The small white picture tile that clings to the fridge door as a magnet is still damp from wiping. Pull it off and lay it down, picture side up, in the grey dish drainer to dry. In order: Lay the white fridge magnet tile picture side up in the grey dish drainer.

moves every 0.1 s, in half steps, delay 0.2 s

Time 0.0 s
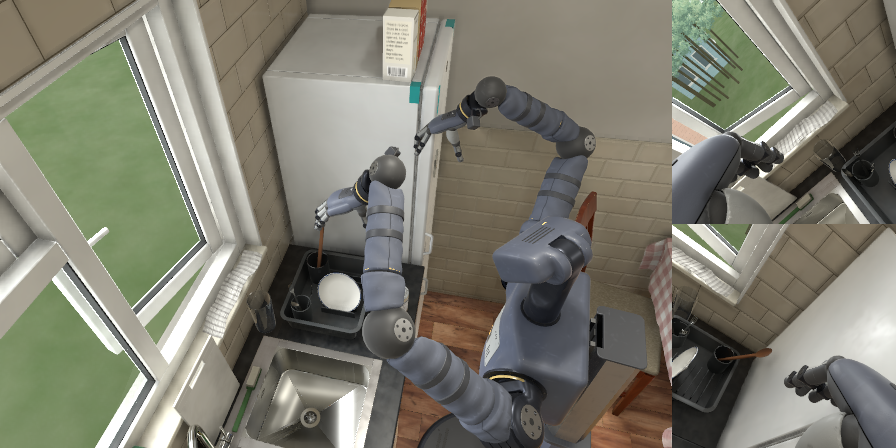C545 R556695508500600500407500537096t515488623i521606624m504606625r487607622l472604602e645691504 L491696445500600500593500463096t515512623i521394624m504394625r487393622l472396602e509682362

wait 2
Ri501500500r500489501l500498501
Ri502500500m501500500r500458494l502476507
Rm502500500r502436467l506446496
Rm502500500r503448447l507439468
Ri501500500r502476456l504462454
Rl502488463
Rl500500483
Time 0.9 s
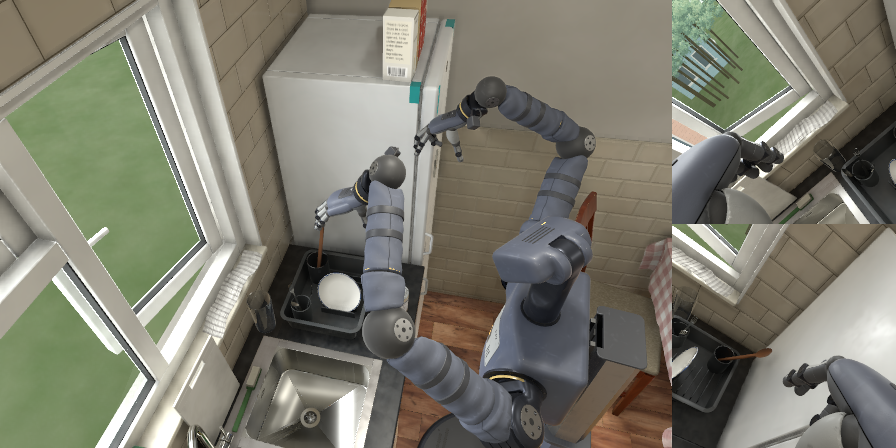C545 R556695508500600500407500537096t515488623i523606624m506606625r490540581l478542587e645691504 L491696445500600500593500463096t515512623i521394624m504394625r487393622l472396602e509682362

Rt500501500i500499500m500499500r500501495l501500494
R504500499500500502500t500505501i500493501m500495500
R508502500501500506500i500494501
R516508500505500511500t500505501m500495500
R525512502506500515500t500505501i500498500m500499500
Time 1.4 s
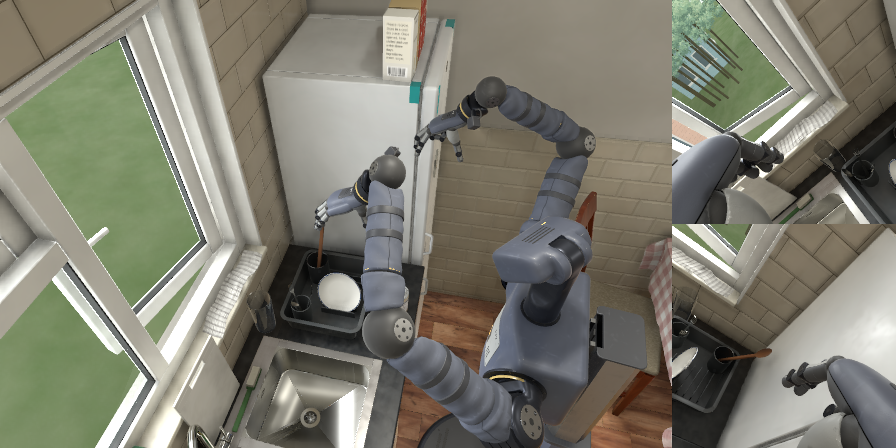C545 R556695507498600500407498537094t515492624i524600625m506602625r490540566l479539560e646692504 L491696445500600500593500463096t515512623i521394624m504394625r487393622l472396602e509682363

R534518504507498521500t500510502i500495501m500496501r500500498l500500499
R541522509510498526500t500501500i501500500m500498500r500500499l500501500
R540524511510498526500i500502500l500500501
R529522510507498523500r500500501l500500501
R522522507508498519500
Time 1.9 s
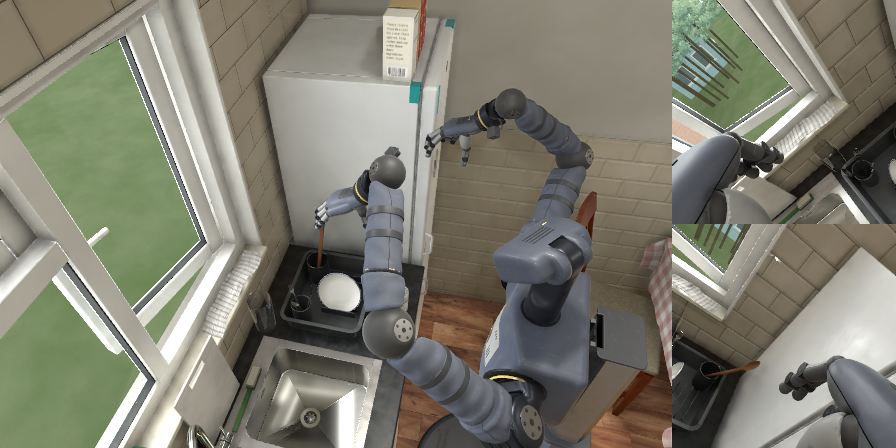C545 R564699509479598507409478536085t515498625i524597626m506599626r490540565l479539559e650717515 L491696445500600500593500463096t515512623i521394624m504394625r487393622l472396602e509682363

R518520506508498517500t500499500e370610557
R514520509506498517500e401588531 Le500502502
R520524514506498517500e450574507
R528526516508500519500e467570498
R533530519510500524500e459582491
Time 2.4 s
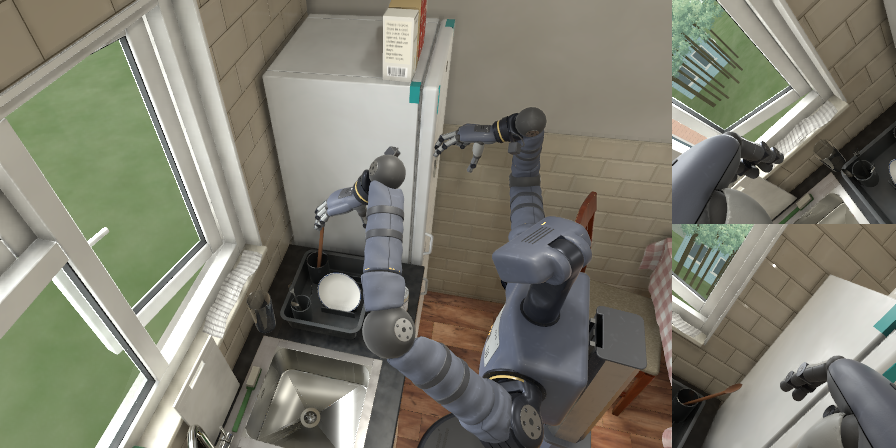C545 R568705512460591512415458532089t515495624i524599626m506599625r490540566l478539560e625745526 L490696445500600500593500463096t515512623i521394624m504394625r487393622l472396602e509682363

R531538528511498528500e451598483
R527546535511496530500e452610472
R525548537512496532500e462612460
R526550539512496532500e471610447
R526550541512498532500e477606436
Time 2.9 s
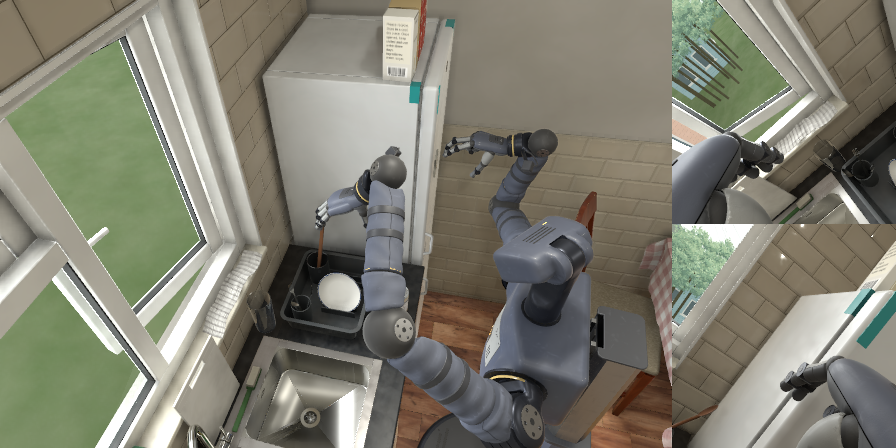C545 R576714519437575519429434525089t515495624i524599626m506599625r490540566l478539560e613773520 L491696445500600500593500463096t515512623i521394624m504394625r487393622l472396602e509682363

R525552544512498534500e481600426
R521552544514496534500e486590423
R516554550512498532500e484578424
R514554552512498532500e466558434
R513554555512498534500
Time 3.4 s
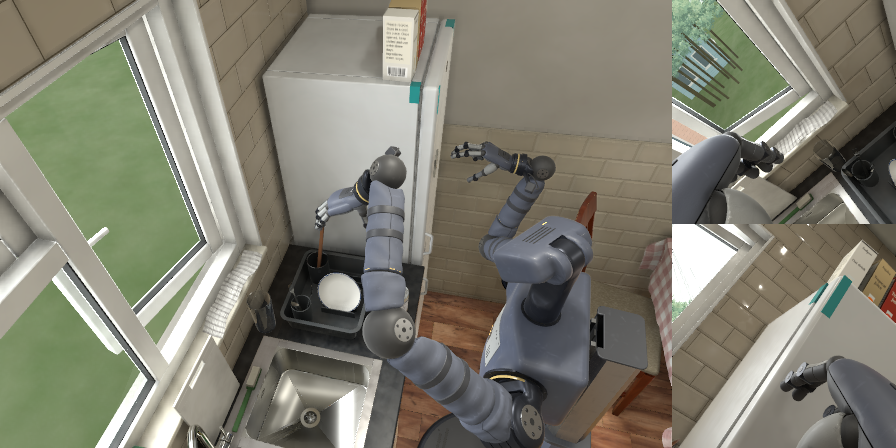C545 R582729533415546525456411513089t515495624i524599626m506599625r490540566l478539560e608799500 L491696445500600500593500463096t515512623i521394624m504394625r487393622l472396602e509682363

R509552557512498534500
R503550559510500533500
R500548560510500533500
R499542556509500529500
R497534550507500523500
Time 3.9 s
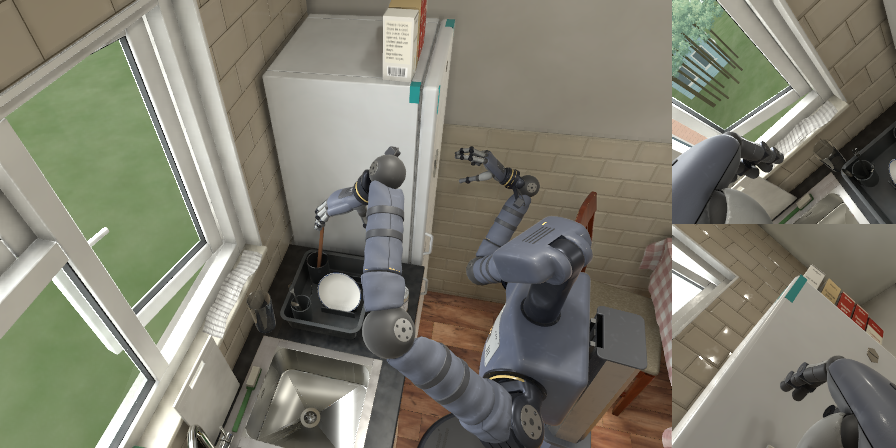C545 R583740547405517526484401505089t515495624i524599626m506599625r490540566l478539560e593805490 L491696445500600500593500463096t515512623i521394624m504394625r487393622l472396602e509682363

R497522538504502516500
R497514523502502510500
R498506511
R499502504500500502500
hold
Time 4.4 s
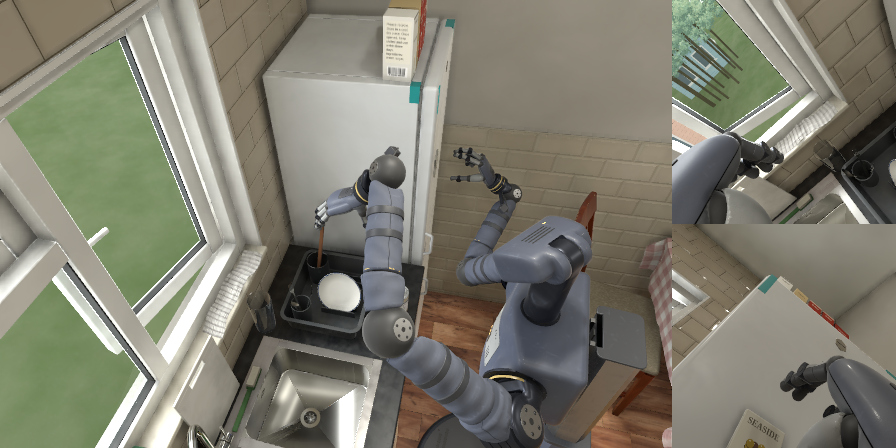C545 R582747558404499527501400500089t515495624i524599626m506599625r490540566l478539560e588803490 L491696445500600500593500463096t515512623i521394624m504394625r487393622l472396602e509682363

hold
R492498502
R481498505
R467500510
R458500512
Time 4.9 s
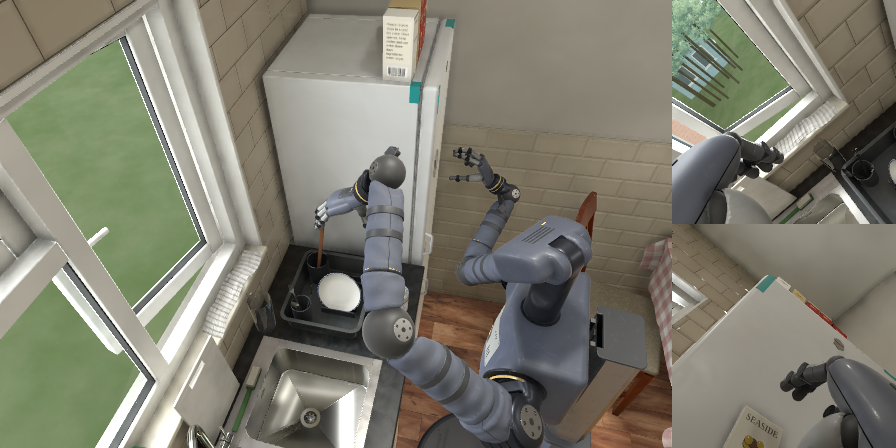C545 R581747559404498527502400500089t515495624i524599626m506599625r490540566l478539560e587803490 L491696445500600500593500463096t515512623i521394624m504394625r487393622l472396602e509682363

R460500512e475492500
R465500510e477492499
R471500509
R479500505
R490500502
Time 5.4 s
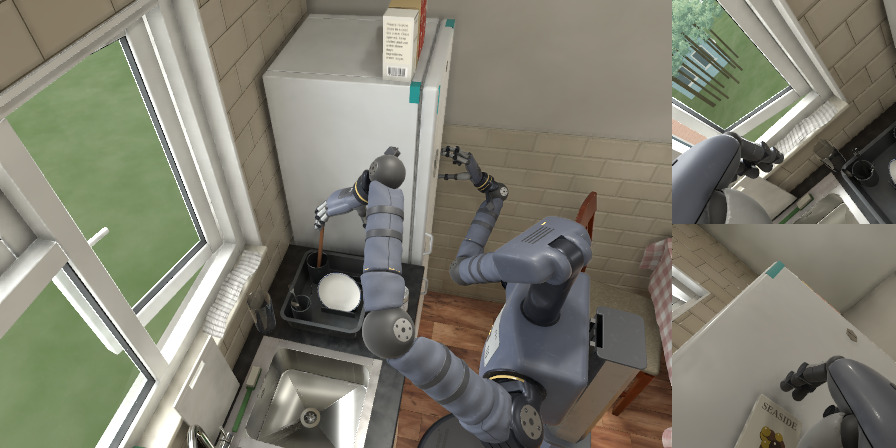C545 R571747562404498527502400500089t515495624i524599626m506599625r490540566l478539560e582801489 L491696445500600500593500463096t515512623i521394624m504394625r487393622l472396602e509682363

hold
hold
R496500501
R492500502
hold
hold
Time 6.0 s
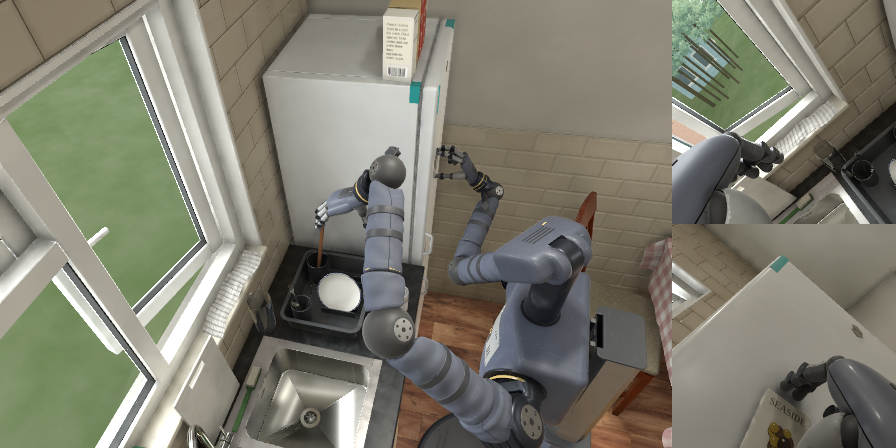C545 R569747562404498527502400500089t515495624i524599626m506599625r490540566l478539560e581801489 L491696445500600500593500463096t515512623i521394624m504394625r487393622l472396602e509682363

hold
Rt500504500i500496500m500496500
Rt500505500m500495500
Ri500496500
Rt500507501i500496500m500494501
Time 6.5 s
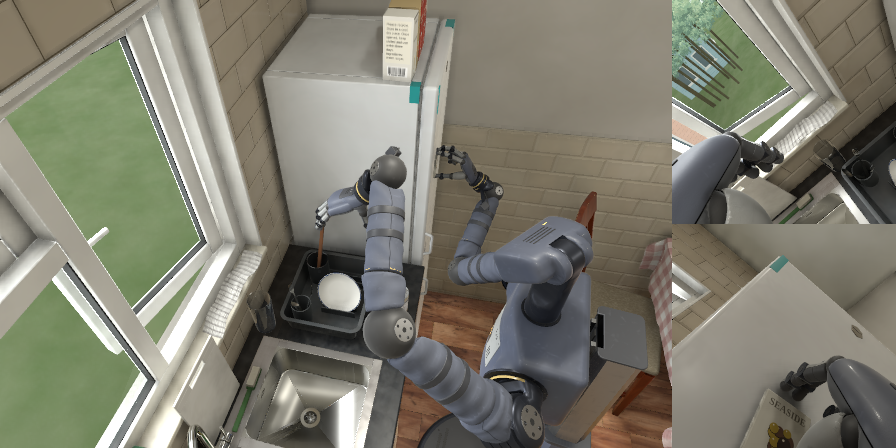C545 R569747562404498527502400500088t515495624i523597626m506598625r490540566l478539560e581801489 L492696445500600500593500463096t515512623i521394624m504394625r487393622l472396602e509682363

Rt500507501i500496500m500494501
Ri500496500
Ri500496500m500495500
Rt500505500i500496500m500495500
Ri500496500m500495500
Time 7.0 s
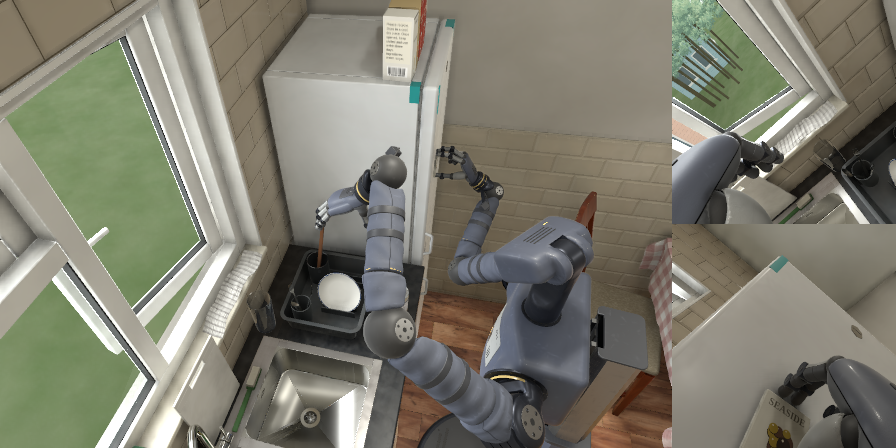C545 R569747562404498527502400500078t515498624i523590626m506592625r490540566l478539560e581801489 L492695445500600500593500463096t515512623i521394624m504394625r487393622l472396602e509682363

Rt500505500i500501500m500495500
Rt500501500
Rm500499500
Rt500507501i500497500m500498500r500500499l500500499
Rt501512501i500495500m500496500r500500497l501500497
Rt501514501i500494500m500495500
Rr500500497
Rm500494500r500500497l501500497
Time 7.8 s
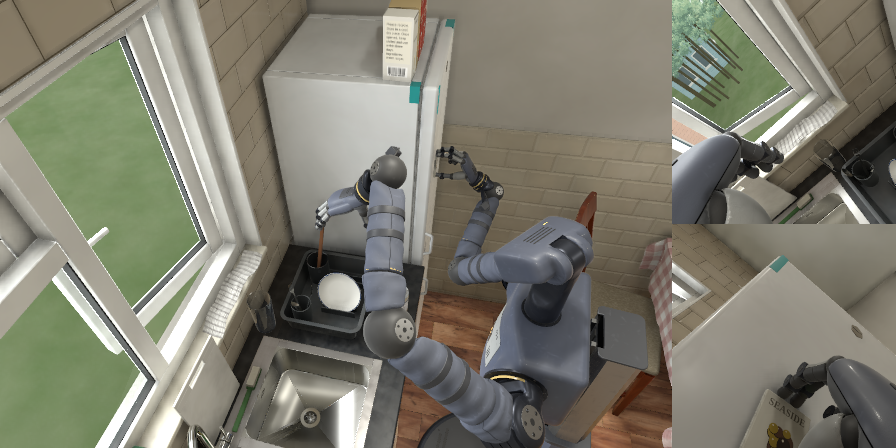C545 R569747562404499527501400500074t515500624i524589625m506589625r490540564l479539558e581801489 L492696445500600500593500463096t515512623i521394624m504394625r487393622l472396602e509682363

hold
Rr500500497
Rr500500497l500500498
R490500502
R490492500r500501497l500501498
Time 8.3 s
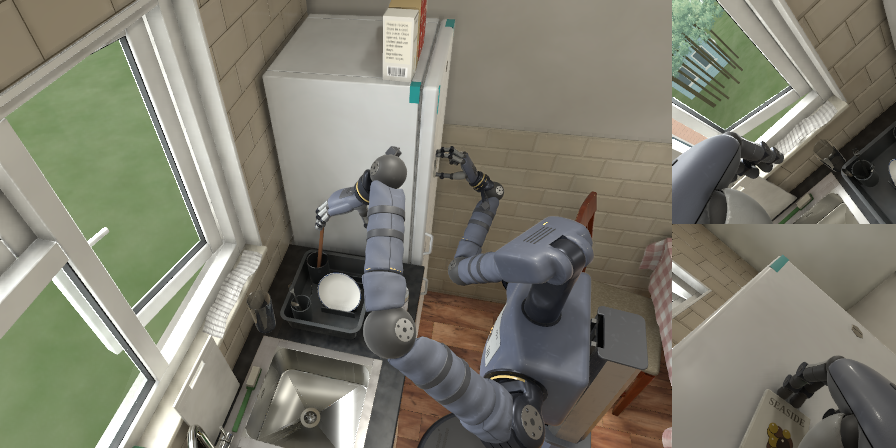C545 R569747563404499527501400500073t515501624i524589625m506589625r490540560l479539554e581801489 L492696445500600500593500463096t515512623i521394624m504394625r487393622l472396602e509682363

R490482500
R492468500
R492454500r500501499l500501499
R492436500
R492426500
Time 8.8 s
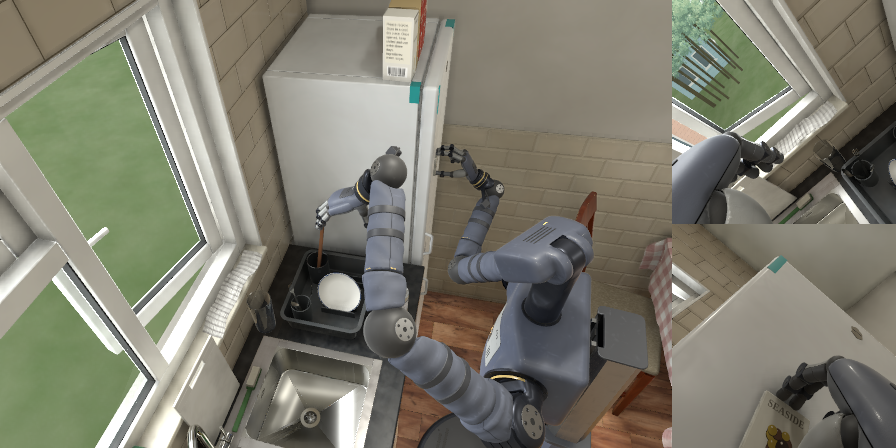C545 R569741563404498527502400500073t515499624i524587625m506587625r490541557l479540552e581800491 L492696445500600500593500463096t515512623i521394624m504394625r487393622l472396602e509682363

R492420500m500498500r499501499l500501499e496470534
R492418500e496466536
R492416500e500464537
R492416500e502464536
R491416498e504462536
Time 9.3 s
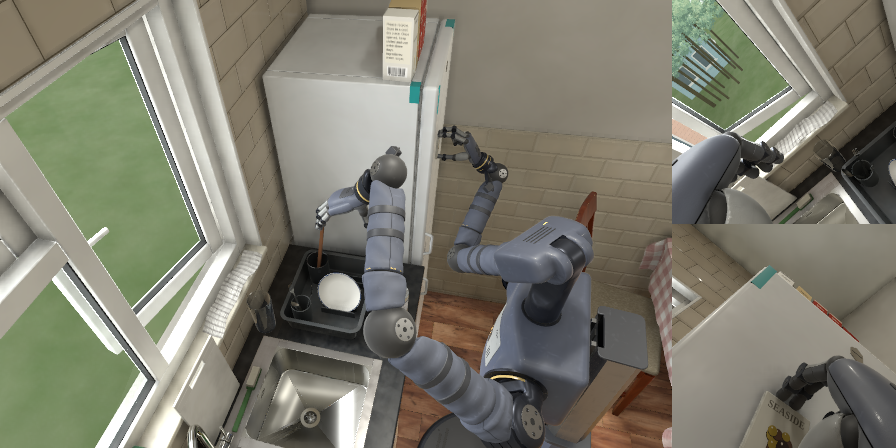C545 R569720563404499527501400500073t515498624i524586625m506586625r490542556l478542551e582792500 L492695445500600500593500463096t515512623i521394624m504394625r487393622l472396602e509682363

R491416498e507460537
R491416498e507458537
R492418500e509456537
R492418500e510452535
R492418500
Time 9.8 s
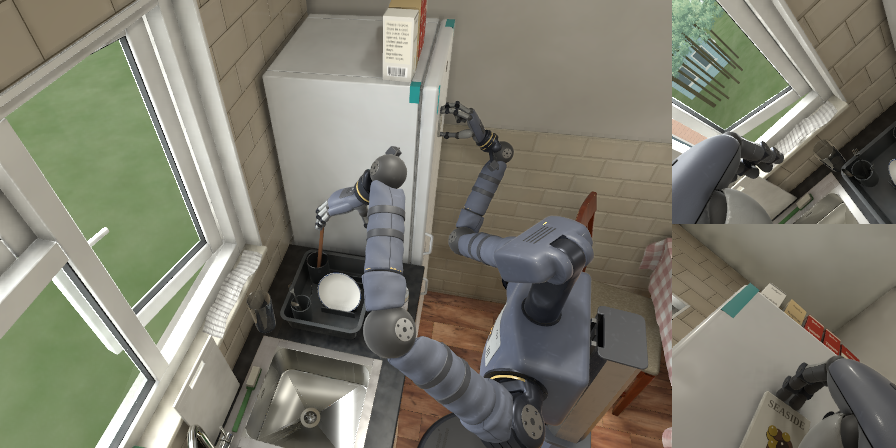C545 R569699563404499527501400500073t515499624i524586625m506586625r490542556l478542551e584782510 L492696445500600500593500463096t515512623i521394624m504394625r487393622l472396602e509682363

R489418498
R489422498
R492434500
R492446500
R492460500
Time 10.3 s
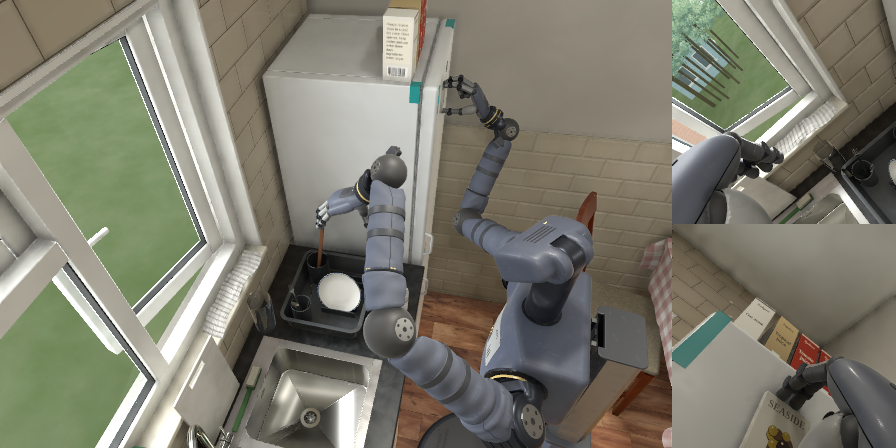C545 R569680563404499527501400500073t515499624i524587625m506587625r490542556l478542551e589769519 L492695445500600500593500463096t515512623i521394624m504394625r487393622l472396602e509682363

R492474500
R492486500
hold
hold
hold
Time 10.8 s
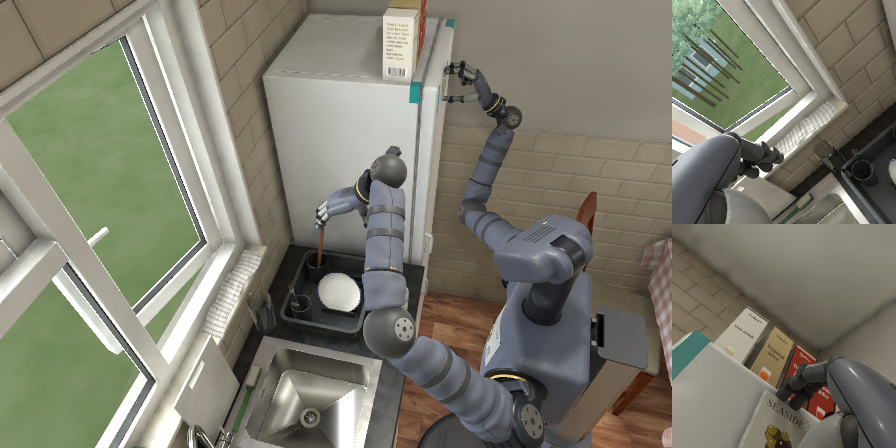C545 R569673563404498527502400500073t515498624i524586625m506586625r490542556l478542551e590765521 L492696445500600500593500463096t515512623i521394624m504394625r487393622l472396602e509682363

R491490498
R491482498
R491472498
R491460498
R492452500
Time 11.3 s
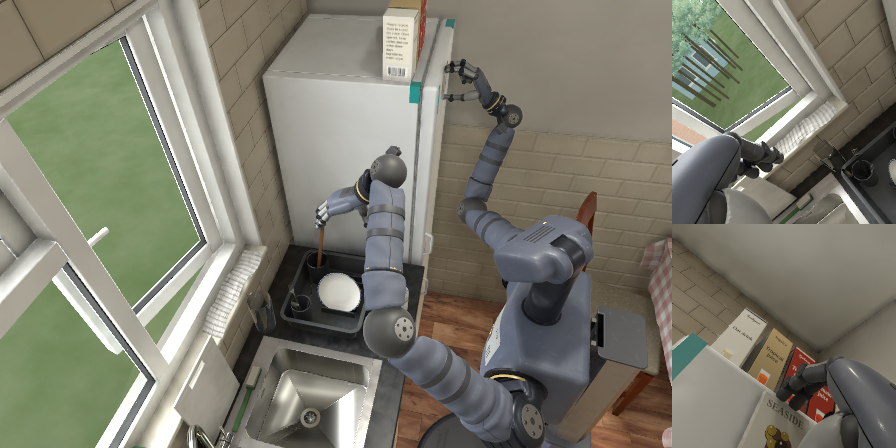C545 R569669563404499527501400500074t515498624i524586625m506586625r490542556l478542551e591763522 L492696445500600500593500463096t515512623i521394624m504394625r487393622l472396602e509682363

R492448500i500497500m500497500r500501500
R492452500i500496500m500496500
R496456499
R507466494e506474507
R522476489e505480505
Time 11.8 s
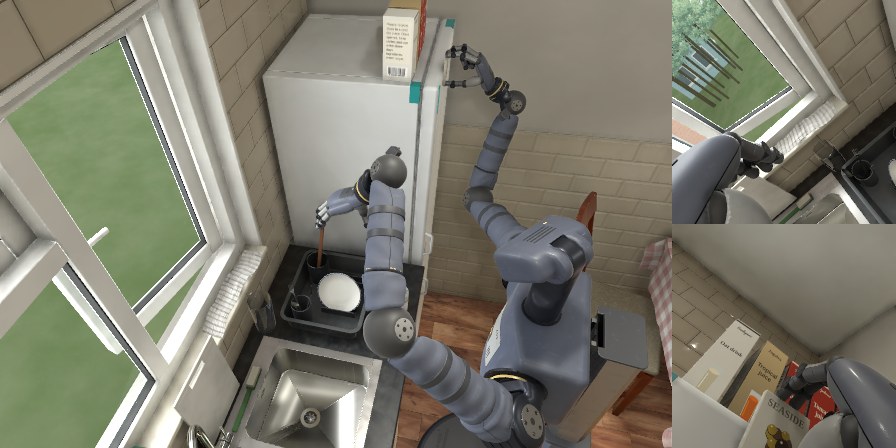C545 R569658563404500527500400500073t515497624i524586625m506586625r490543556l478542551e596753525 L492696445500600500593500463096t515512623i521394624m504394625r487393622l472396602e509682363

R534486488t500513500i499494500m500494499e515488505
R539492491e517492504
R533496492 L504498499
R521496495
L498500499
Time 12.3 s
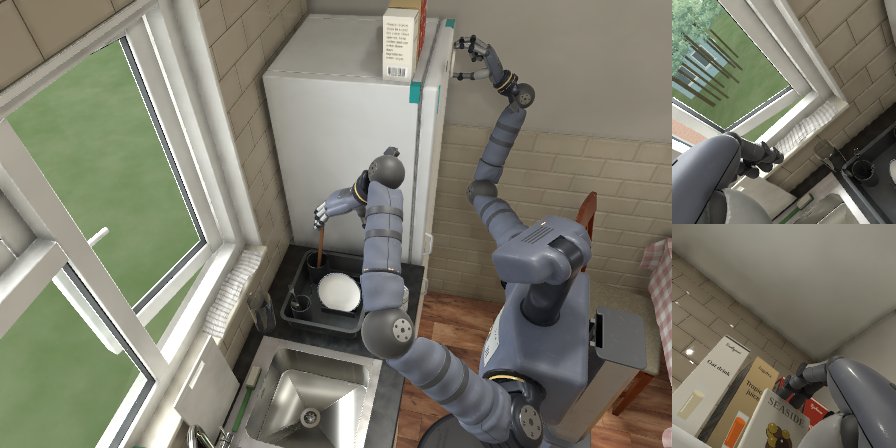C545 R576654561404499527501400500073t515500624i524587625m506587625r490543556l478542551e599750527 L491696445500600500593500463096t515512623i521394624m504394625r487393622l472396602e509682363

R500498498
hold
hold
R502504489500498498500
R501510479499498494500
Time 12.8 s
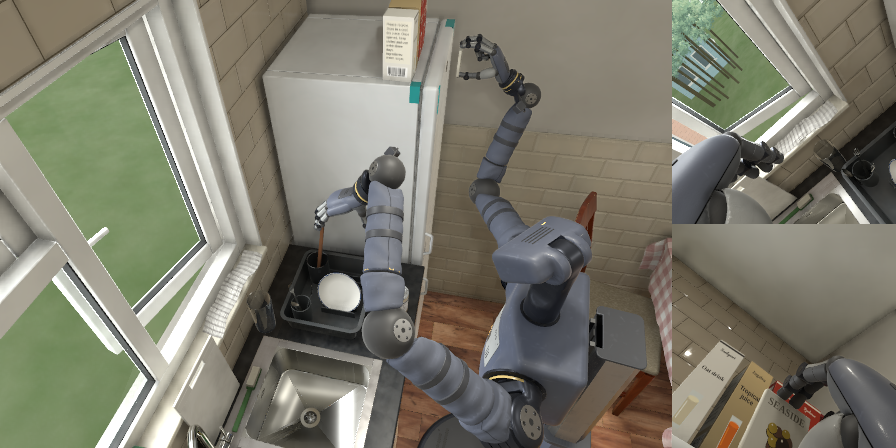C545 R577653560404499527501400500073t515500624i523588625m506587625r490543556l478542551e600749527 L491696445500600500593500463096t515512623i521394624m504394625r487393622l472396602e509682363

R500518463496498491500
R500524447495498487500
R496534431493496481500
R493544419493494477500
R486550415492494475500
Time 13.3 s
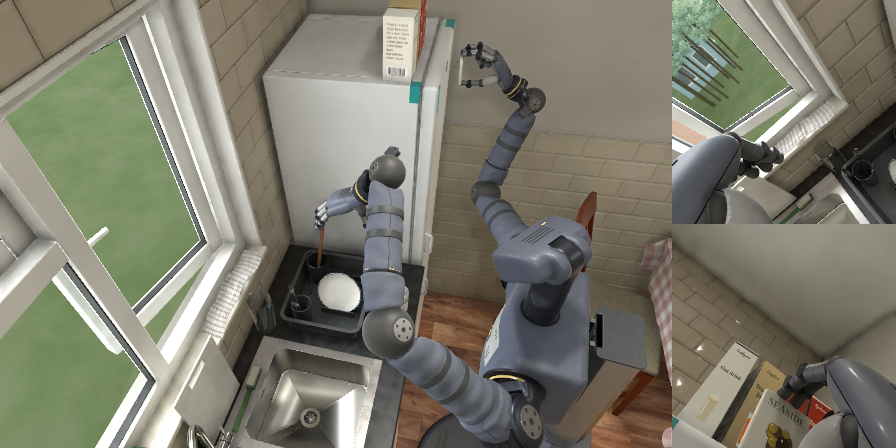C545 R577660549404510525491400504073t515500624i523588625m506587625r490543556l478542551e602753526 L491696445500600500593500463096t515512623i521394624m504394625r487393622l472396602e509682363

R480554416492494473500
R473558420491494471500
R466560424491494471500
R458562428492494473500
R453564433494494473500
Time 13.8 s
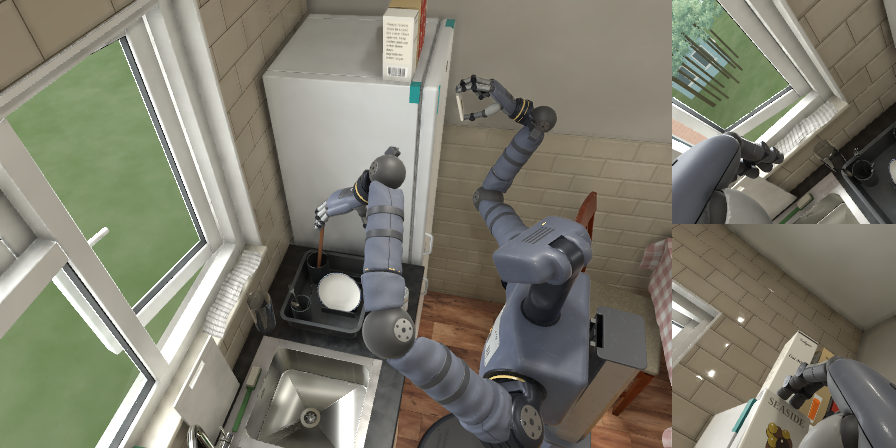C545 R573674528407532519469405510073t515500624i523588625m506587625r490543556l478542551e604758525 L491696445500600500593500463096t515512623i521394624m504394625r487393622l472396602e509682363

R447566439493494471500e493516496
R442566446493494471500
R437566451494494473500
R434568456494496475500t499512501i500494500
R431568461494496475500
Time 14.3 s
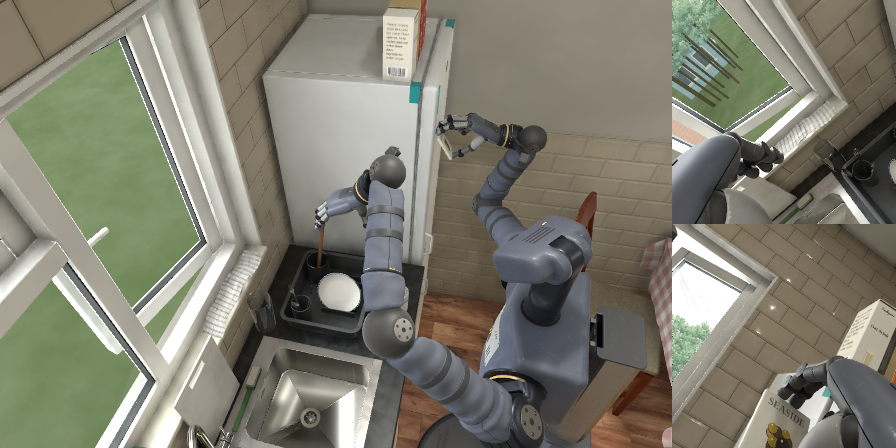C545 R559693511418556512445417514073t515500624i523588625m506587625r490543556l478542551e603763524 L491696445500600500593500463096t515512623i521394624m504394625r487393622l472396602e509682363

R426566466494496475500
R425568468495496477500
R425568470495498479500
R428570472495498479500e488514493
R430572471497498478500e482514492
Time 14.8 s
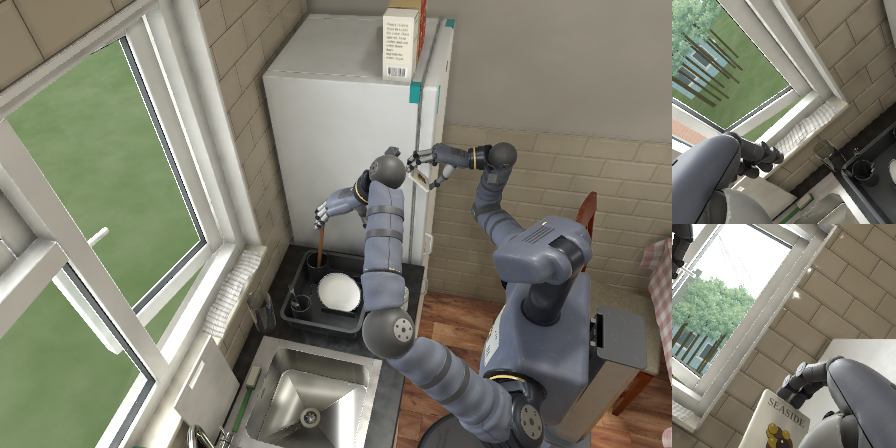C545 R540713501433574506427433516073t514500624i524587625m506587625r490543556l478542551e602767522 L491696445500600500593500463096t515512623i521394624m504394625r487393622l472396602e509682363

R432574471497498478500
R434576470497500480500
R435578470495500481500t501512501
R435580470495500481500
R438580471498502482500
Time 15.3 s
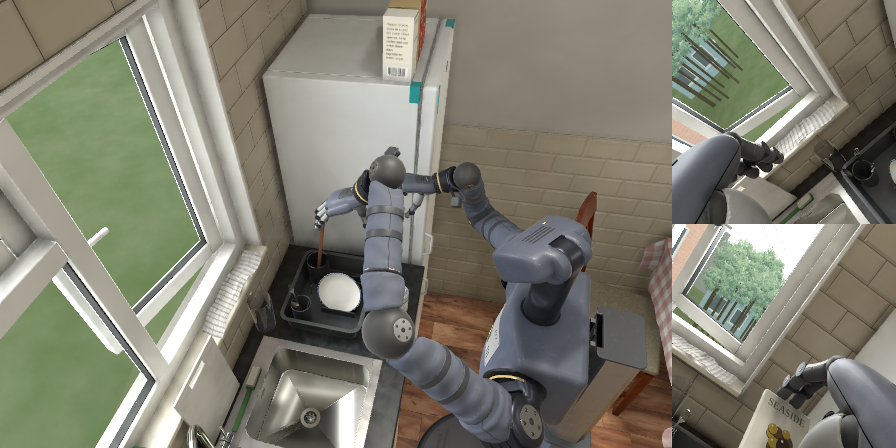C545 R521734492450587503415450517073t514500624i524587625m506587625r490543556l478542551e597771520 L491696445500600500593500463096t515512623i521394624m504394625r487393622l472396602e509682362

R439582469498502482500
R443584468498502482500
R446584470498502482500
R446586470498502482500
R446586470498502484500
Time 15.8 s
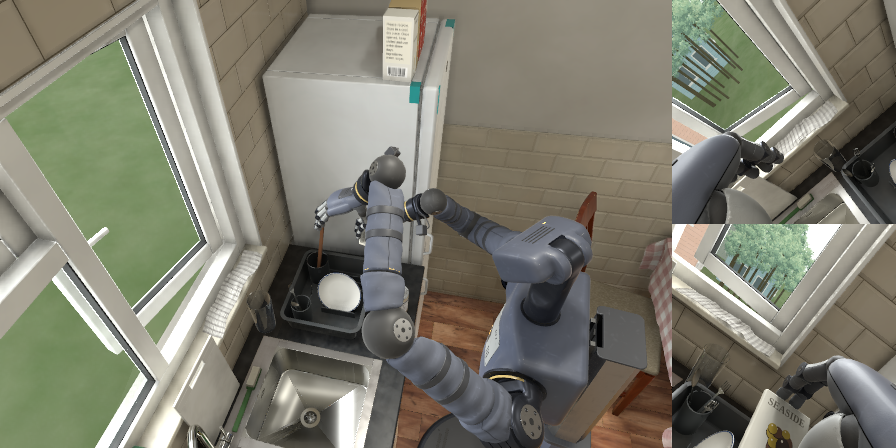C545 R504760483469595501407469519073t515500624i524587625m506587625r490543556l478542551e587778514 L491696445500600500593500463096t515512623i521394624m504394625r487393622l472396602e509682362

R448588469500504484500
R450588469500504484500
R451588468498504484500t502512500
R453590468498504484500
R456588469499504486500
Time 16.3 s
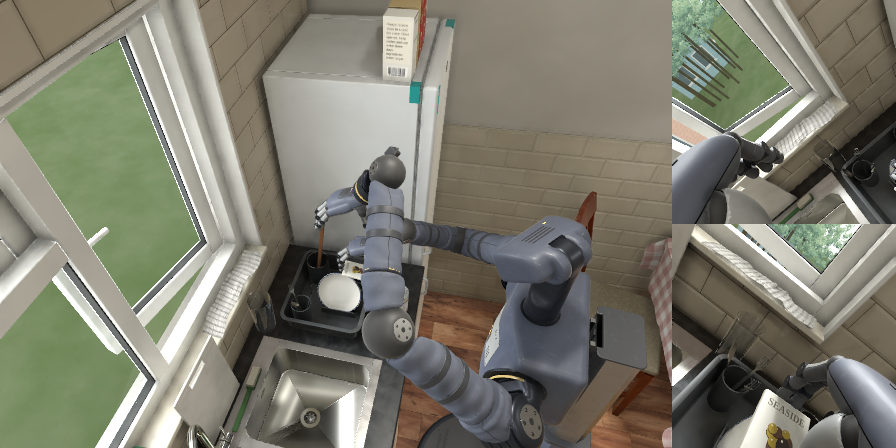C545 R490785475485599500404485523073t515500624i524587625m506587625r490543556l478542551e578786504 L491696445500600500593500463096t515512623i521394624m504394625r487393622l472396602e509682362

R459582473501504487500
R464570476502502489500
R473558480500502492500
R482540486499502494500t499512501
R490524492499502496500
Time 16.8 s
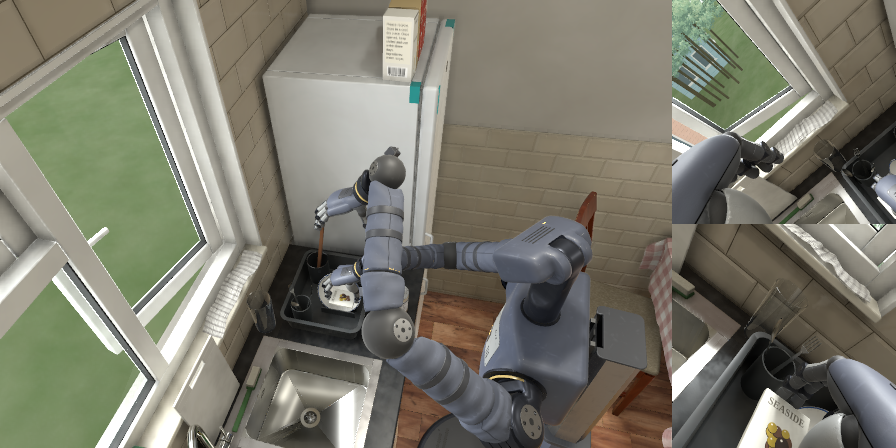C545 R481804468496600501403496525073t516500624i524587625m506587625r490543556l478542551e571791495 L491696445500600500593500463096t515512623i521394624m504394625r487393622l472396602e509682362

R495512497
hold
hold
hold
R498508500
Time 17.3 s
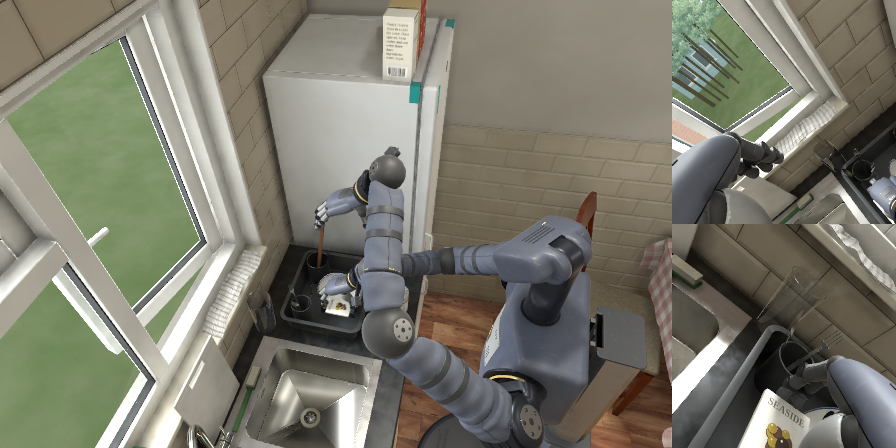C545 R479809466499600500404499526073t515500624i524587625m506587625r490543556l478542551e570792493 L491696445500600500593500463096t515512623i521394624m504394625r487393622l472396602e509682362

R497518503
R495534505
R493548506
R491558506
R489564507
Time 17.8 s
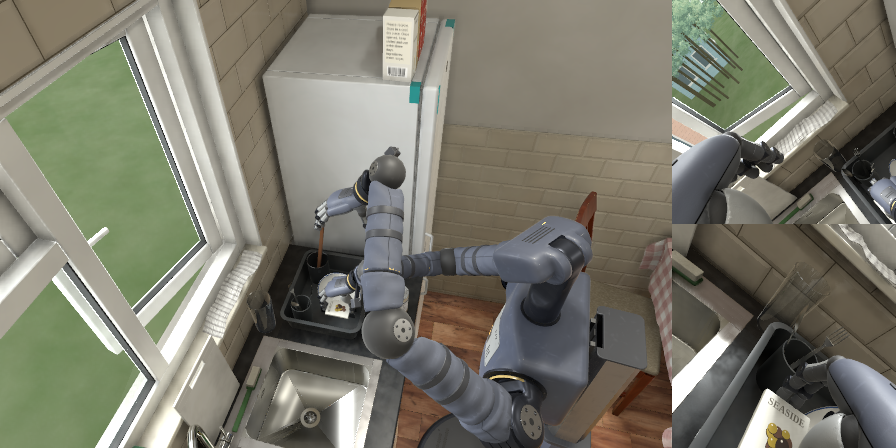C545 R477816467499600500404499526073t515500624i524587625m506587625r490543556l478542551e572794492 L491696445500600500593500463096t515512623i521394624m504394625r487393622l472396602e509682362

R491564504
R492560502
R494550501
R496538501
R500528500
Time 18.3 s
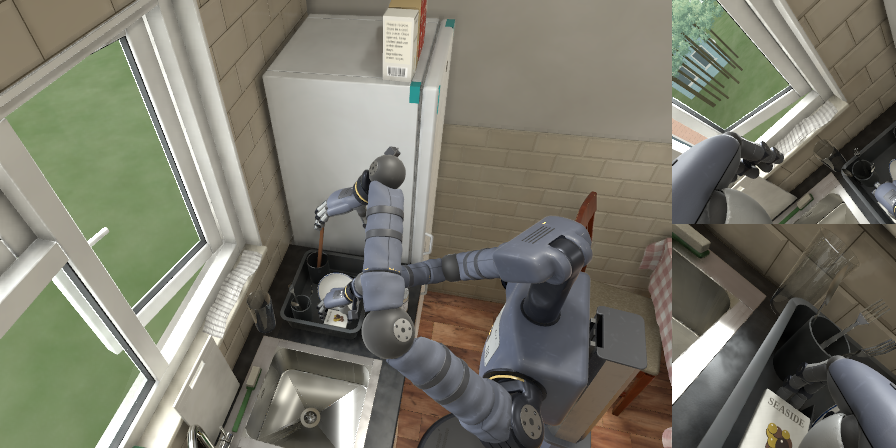C545 R475833469499600500404499526073t515500624i524587625m506587625r490543556l478542551e574798489 L491696445500600500593500463096t515512623i521394624m504394625r487393622l472396602e509682362

R500520500
hold
R500502500
hold
hold
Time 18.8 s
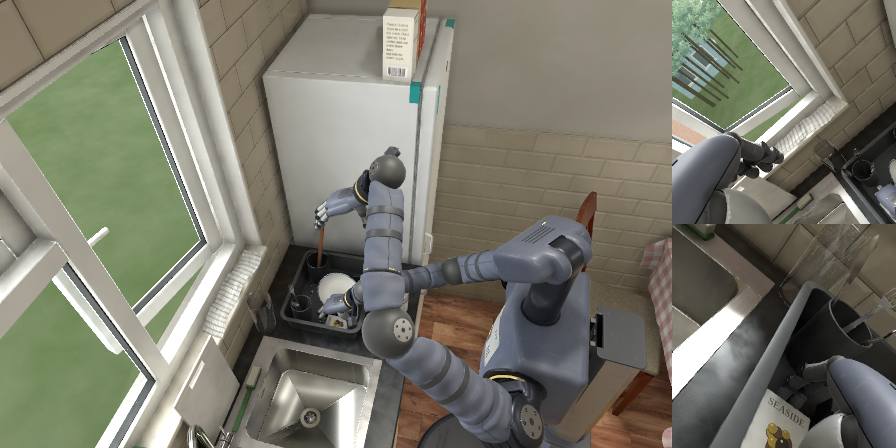C545 R475837469499600500404499526073t515500624i524587625m506587625r490543556l478542551e575799488 L491696445500600500593500463096t515512623i521394624m504394625r487393622l472396602e509682362

R500502500
R500504500
R500504500
R500504500
hold
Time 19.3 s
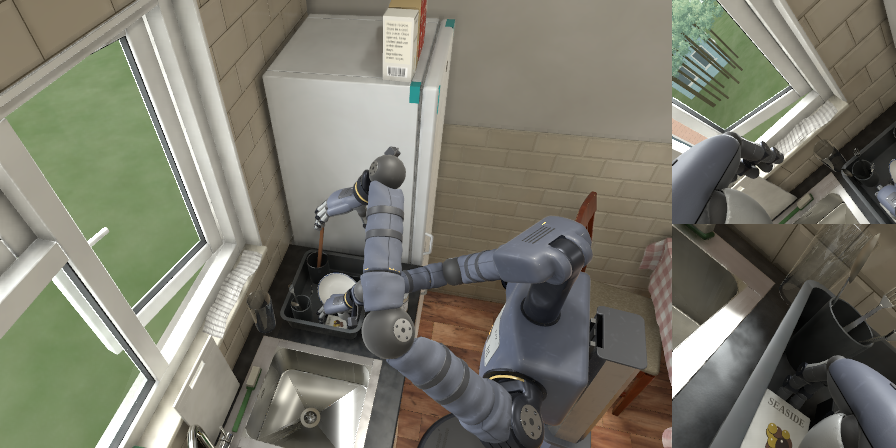C545 R475838469499600500404499526073t515500624i524587625m506587625r490543556l478542551e575799488 L491696445500600500593500463096t515512623i521394624m504394625r487393622l472396602e509682362

hold
Rt500509501i500496501m500496500
Rt500503500i500499500m500499500
R502500500t500499500i500501500m500501500
Rt500498500i500502500m500502500
